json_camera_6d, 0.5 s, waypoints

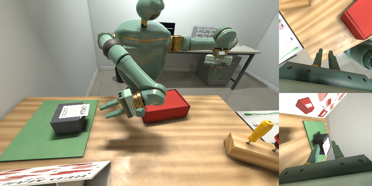R -133 73 498, -95 32 1, -26 -74 -63, 40. L 394 -76 677, -2 92 40, -77 -27 58, 20. Base. Camera 498, 5 -81 -59
{"right": {"position": [-0.133, 0.073, 0.498], "rotation": [0.195, 0.595, -0.780, -0.257, -0.736, -0.626], "gripper": 0.040}, "left": {"position": [0.394, -0.076, 0.677], "rotation": [-0.636, 0.298, -0.711, -0.771, -0.271, 0.576], "gripper": 0.020}, "base": [0.000, 0.000, 0.000]}

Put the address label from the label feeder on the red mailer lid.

{"right": {"position": [-0.134, 0.074, 0.498], "rotation": [0.195, 0.593, -0.781, -0.258, -0.738, -0.624], "gripper": 0.040}, "left": {"position": [0.393, -0.076, 0.677], "rotation": [-0.636, 0.298, -0.711, -0.771, -0.269, 0.577], "gripper": 0.020}, "base": [-0.073, -0.035, -0.003]}
